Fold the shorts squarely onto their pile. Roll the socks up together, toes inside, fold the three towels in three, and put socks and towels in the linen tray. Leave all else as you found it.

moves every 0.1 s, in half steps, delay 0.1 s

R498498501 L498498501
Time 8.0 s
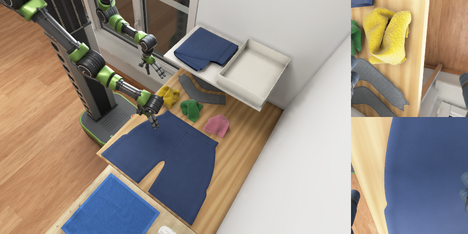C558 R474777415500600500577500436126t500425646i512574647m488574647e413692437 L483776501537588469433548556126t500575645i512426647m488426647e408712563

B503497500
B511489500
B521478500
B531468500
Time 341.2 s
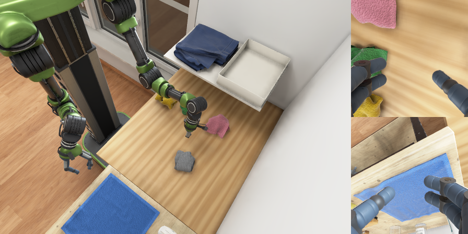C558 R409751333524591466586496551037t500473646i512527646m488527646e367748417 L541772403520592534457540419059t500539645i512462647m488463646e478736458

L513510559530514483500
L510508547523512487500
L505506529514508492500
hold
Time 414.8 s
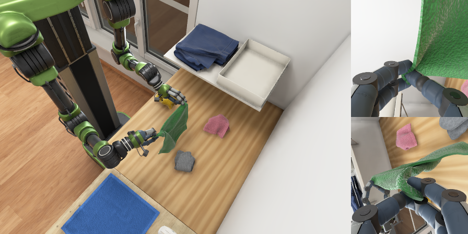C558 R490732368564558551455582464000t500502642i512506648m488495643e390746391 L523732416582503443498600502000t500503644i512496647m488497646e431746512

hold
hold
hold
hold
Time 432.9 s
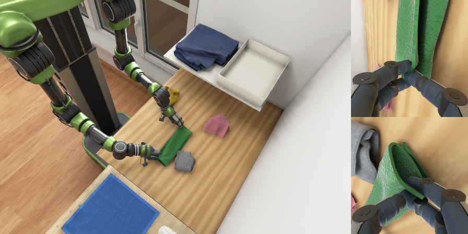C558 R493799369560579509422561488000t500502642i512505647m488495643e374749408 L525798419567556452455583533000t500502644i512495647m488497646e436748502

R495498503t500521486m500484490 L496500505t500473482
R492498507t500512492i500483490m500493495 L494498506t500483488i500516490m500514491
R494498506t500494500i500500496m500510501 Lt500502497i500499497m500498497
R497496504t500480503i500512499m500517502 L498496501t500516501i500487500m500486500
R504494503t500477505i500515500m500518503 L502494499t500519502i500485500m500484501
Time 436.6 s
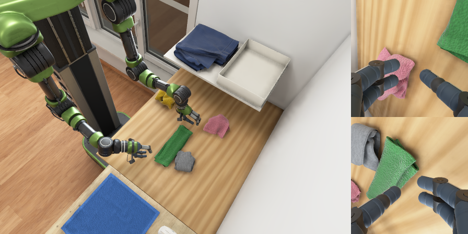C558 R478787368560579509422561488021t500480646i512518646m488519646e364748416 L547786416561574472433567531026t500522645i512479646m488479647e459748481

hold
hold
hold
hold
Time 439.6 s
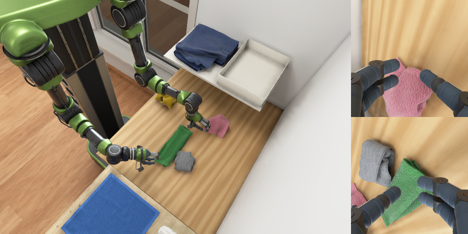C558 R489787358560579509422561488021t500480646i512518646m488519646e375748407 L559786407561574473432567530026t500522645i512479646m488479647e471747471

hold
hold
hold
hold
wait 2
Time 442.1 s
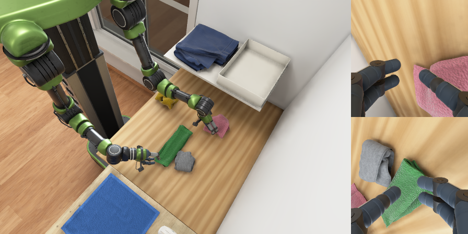C558 R489787358560579509422561488021t500480646i512518646m488519646e375748407 L570782403544584469467548581024t500521645i512480646m488480647e486741459

L524496498524542498500
L523496501523542501500
L522498502523542501500
L522498502523542503500
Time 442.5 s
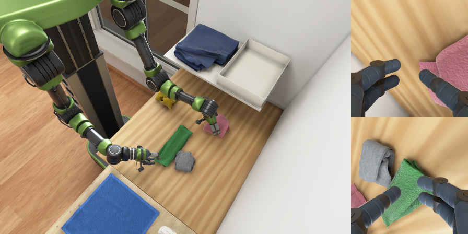C558 R489787358560579509422561488021t500480646i512518646m488519646e375748407 L575782402535589471491534594024t500521645i512480646m488480647e490739456

L522500502521544504500
L523500503520544507500
L521502504520544507500
L521504504520542507500
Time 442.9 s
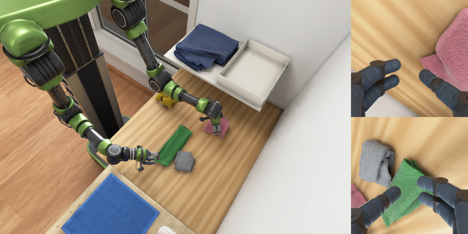C558 R489787358560579509422561488021t500480646i512518646m488519646e375748407 L578782403526593474512524596024t500521645i512480646m488480647e495736453

L522504506520542507500
L522506506520544507500
L522506506520544507500
L520508507520544507500
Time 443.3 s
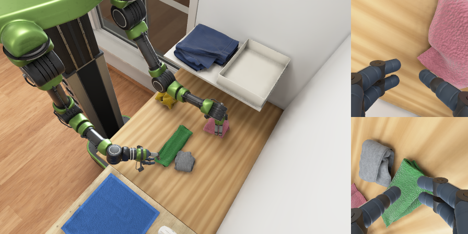C558 R489787358560579509422561488021t500480646i512518646m488519646e375748407 L582784403516597480535514593024t500521645i512480646m488480647e499733451

L521508509520544507500
L521510509520544507500
L521512509519542505500
L519514510519542505500
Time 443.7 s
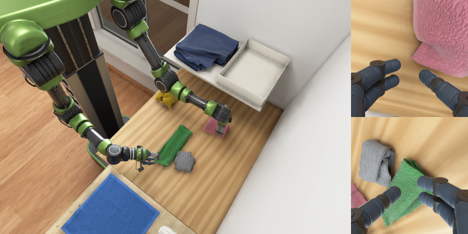C558 R489787358560579509422561488021t500480646i512518646m488519646e375748407 L586786405507599488557506582024t500521645i512480646m488480647e503730448

L520512512519542505500
L515510510517536506500
L512508509514528504500
L506504506508518502500
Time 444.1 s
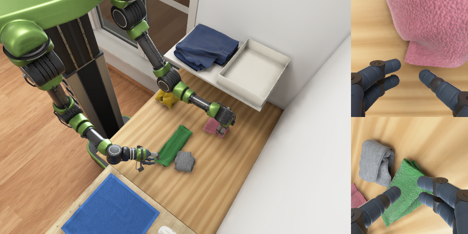C558 R489787358560579509422561488021t500480646i512518646m488519646e375748407 L589788407501600498574501567024t500521645i512480646m488480647e505727447

L502502503
hold
hold
L498498501
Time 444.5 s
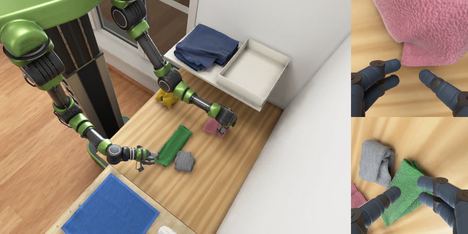C558 R489787358560579509422561488021t500480646i512518646m488519646e375748407 L589789407500600500578499563024t500521645i512480646m488480647e506727447

hold
L499502503
L499508503500498500500
L503518505
L506528506500496500500
L507536508500494500500
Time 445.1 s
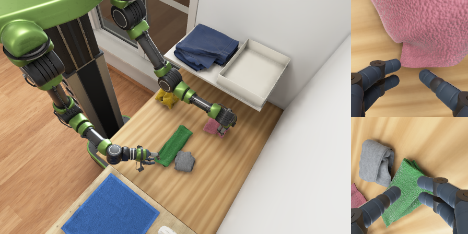C558 R489787358560579509422561488021t500480646i512518646m488519646e375748407 L590792408500600501577500564024t500521645i512480646m488480647e506726447

L506540506500492500500
L503540505
L500542504
L499538503499498498500
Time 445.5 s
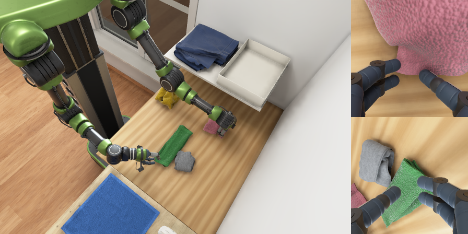C558 R489787358560579509422561488021t500480646i512518646m488519646e375748407 L591799409500600501575500566024t500521645i512480646m488480647e509724446

L498532501
L498520501
hold
L497504502
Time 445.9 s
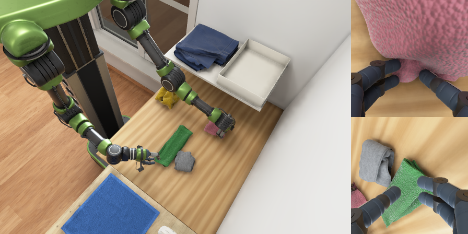C558 R489787358560579509422561488021t500480646i512518646m488519646e375748407 L591803409501600500574499567024t500521645i512480646m488480647e510723445

hold
hold
hold
hold
hold
hold
hold
hold
hold
hold
Lt500501501
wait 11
Lt500500499
hold
hold
hold
hold
Lt500501501
hold
L497500499504500495500
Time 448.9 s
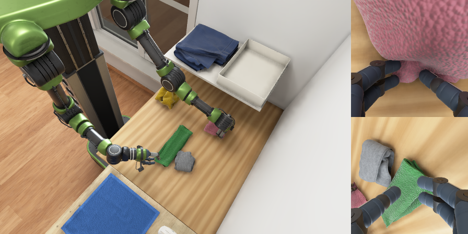C558 R489787358560579509422561488021t500480646i512518646m488519646e375748407 L591803409501600500575499567024t500521645i512481646m488480647e510723445

L496502500510500490500
L496502500511500487500
hold
Li500499500
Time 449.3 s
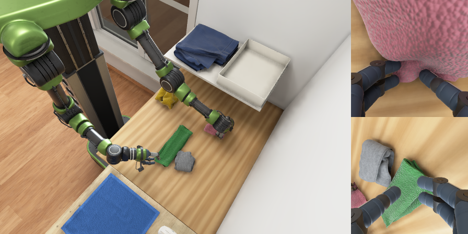C558 R489787358560579509422561488021t500480646i512518646m488519646e375748407 L591803408506600505574492566024t500521645i512481646m488480647e508723444

L498500501
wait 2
Lt500497500i500502500m500503500
L499500503t500495500i500504500m500505500
hold
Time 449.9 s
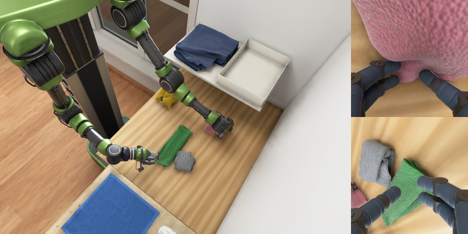C558 R489787358560579509422561488021t500480646i512518646m488519646e375748407 L591803408507600506574491566023t500520646i512481646m488481647e508723443

Lt500495500i500504500m500505500
L499500503t500495500i500504500m500505500
Lt500494500i500504500m500505500
Lt500494500i500505500m500505500
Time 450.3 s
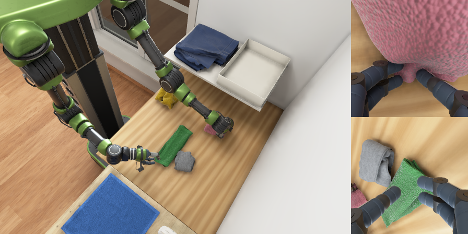C558 R489787358560579509422561488021t500480646i512518646m488519646e375748407 L591803409507600506574491566014t500516646i512484647m488486647e508723444

Lt500494500i500505500m500506500
Li500505500m500506500
Lt500499499i500506499m500506499
Li500507499m500507499
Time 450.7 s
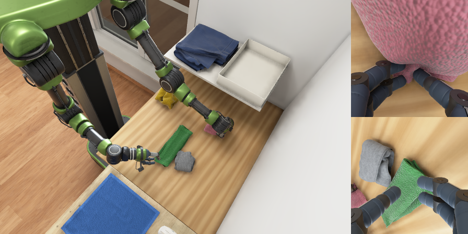C558 R489787358560579509422561488021t500480646i512518646m488519646e375748407 L591803409507600506574491566008t500513647i512487648m488490648e508723444

Li500507499m500507499
Li500507499
Li500508499m500507499
Li500508499
Lt500493497i500507497m500506497
Lt500480491i500515492m500515492
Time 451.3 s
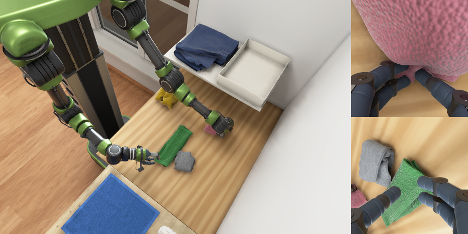C558 R489787358560579509422561488021t500480646i512518646m488519646e375748407 L591803408507600506574491566006t500516646i512491648m488495648e508723443

Lt500470484i500523487m500522487
Lt500467481i500526486m500524486
L500500504i500525486
L501500506
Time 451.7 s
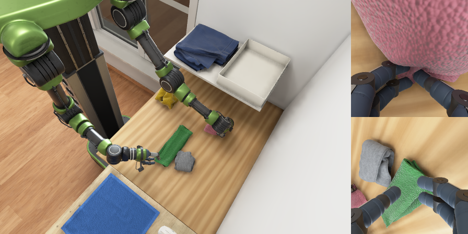C558 R489787358560579509422561488021t500480646i512518646m488519646e375748407 L591803409507600506574491566000t500513645i512493647m488498646e508723444

L504500507t500470482
L505500509
L508500510
L508500510
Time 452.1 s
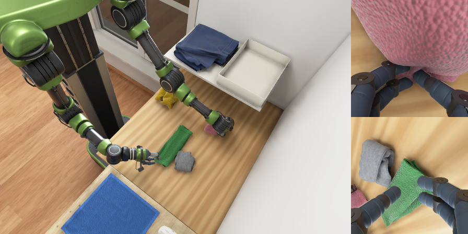C558 R489787358560579509422561488021t500480646i512518646m488519646e375748407 L592803410507600506574491566000t500513645i512493647m488498646e509723444

L508498510
L505498509
hold
hold
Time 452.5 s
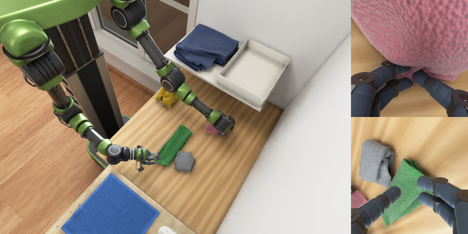C558 R489787358560579509422561488021t500480646i512518646m488519646e375748407 L593803410507600506574491566000t500513645i512493647m488498646e510723444

hold
L499500503
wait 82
L498492501
L498484501
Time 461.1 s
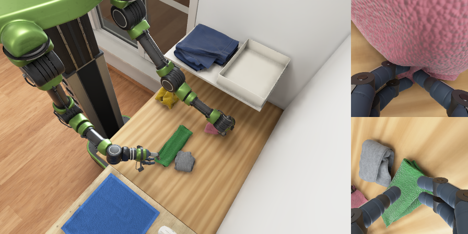C558 R489787358560579509422561488021t500480646i512518646m488519646e375748407 L593803411507600506574491566000t500513645i512493647m488498646e510723444

L497472499
L495462498
L492454498
L491452496
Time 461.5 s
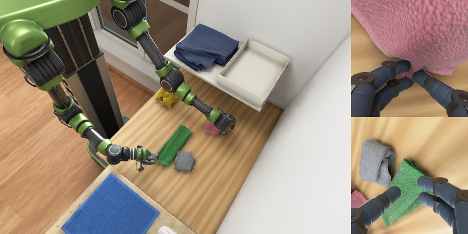C558 R489787358560579509422561488021t500480646i512518646m488519646e375748407 L593797410507600506574491566000t500512645i512493647m488498646e508725445

L486454496
L484456495
L481458495
L478458494
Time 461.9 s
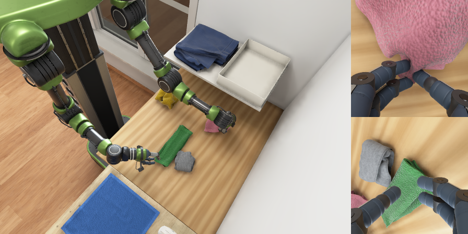C558 R489787358560579509422561488021t500480646i512518646m488519646e375748407 L591791409507600506574491566000t500512645i512493647m488498646e505727446

L478460494
L478458494
L481464495
L485472497
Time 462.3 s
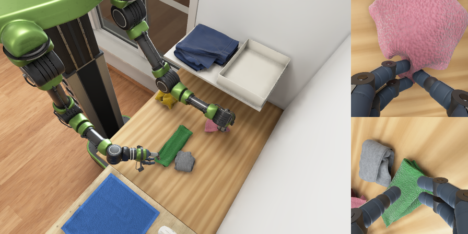C558 R489787358560579509422561488021t500480646i512518646m488519646e375748407 L587784408507600506574491566000t500512645i512493647m488498646e502729447

hold
hold
L498496501
L498496501
hold
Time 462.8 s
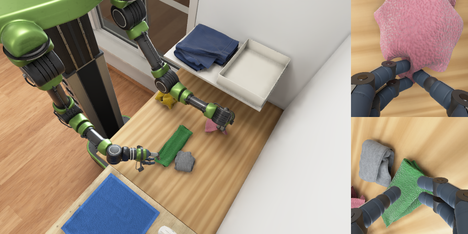C558 R489787358560579509422561488021t500480646i512518646m488519646e375748407 L587782408507600506574491566000t500512645i512493647m488498646e502730447

hold
hold
hold
L494484497499502503500
L487468493497504504500
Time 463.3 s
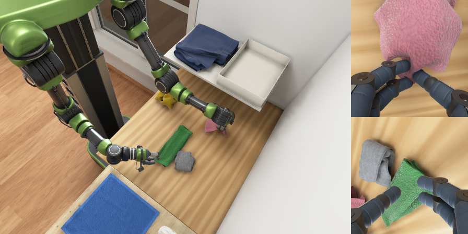C558 R489787358560579509422561488021t500480646i512518646m488519646e375748407 L586782408506600506574491566000t500512645i512493647m488498646e502730447

L477442488496506505500
L471426484496510505500
L470412483495512507500
L470408483495512507500
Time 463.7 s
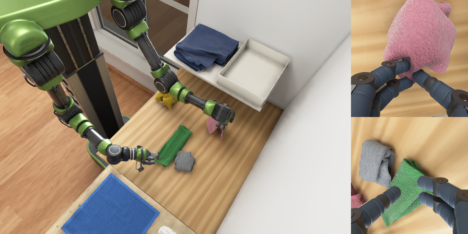C558 R489787358560579509422561488021t500480646i512518646m488519646e375748407 L582771405504600503578495563000t500512645i512493647m488498646e500730447

L471406484495512507500
L471406484496512505500
L474404487498514501500
L477402488499516498500
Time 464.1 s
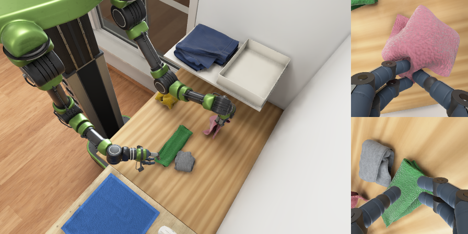C558 R489787358560579509422561488021t500480646i512518646m488519646e375748407 L578755402501600500582499557000t500512645i512493647m488498646e501729445

L478402489498518497500
L478404489500518496500
L478404489500518496500
L478404489500516496500
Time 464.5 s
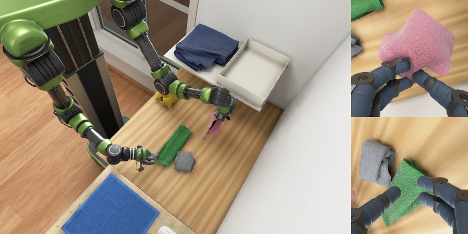C558 R489787358560579509422561488021t500480646i512518646m488519646e375748407 L575739400504600500587497549000t500512645i512493647m488499646e501727442

L475404489501518493500
L472404486502520487500
L468404484503522485500
L465406483504522482500
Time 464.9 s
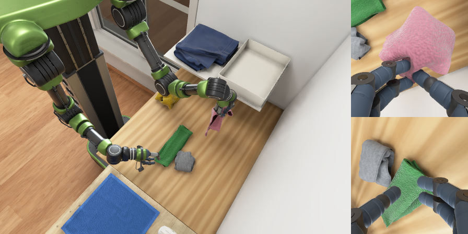C558 R489787358560579509422561488021t500480646i512518646m488519646e375748407 L571723398510599500592491539000t500511644i512494647m488499646e502725438

L464408481503522480500
L465412483503520480500
L469424485503518485500
L473442488502514487500
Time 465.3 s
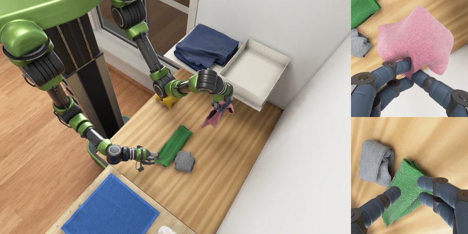C558 R489787358560579509422561488021t500480646i512518646m488519646e375748407 L565709394521598499594480527000t500511644i512494647m488499646e500722433

L483464494
hold
hold
hold
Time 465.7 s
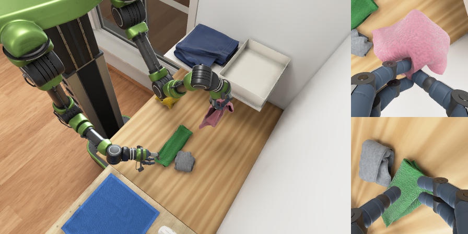C558 R489787358560579509422561488021t500480646i512518646m488519646e375748407 L564704393524597499594477524000t500511644i512494647m488499646e499721431

hold
hold
L498498501
hold
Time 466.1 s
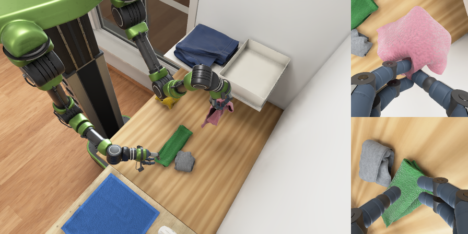C558 R489787358560579509422561488021t500480646i512518646m488519646e375748407 L564704393524597499594477524000t500511644i512494647m488499646e499721431

hold
hold
hold
hold
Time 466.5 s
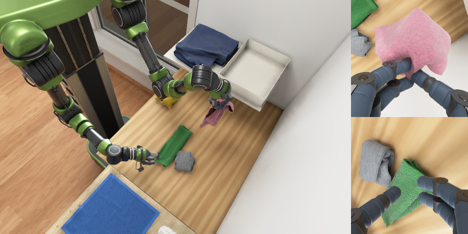C558 R489787358560579509422561488021t500480646i512518646m488519646e375748407 L564704393524597499594477524000t500511644i512494647m488499646e499721431

hold
hold
hold
hold
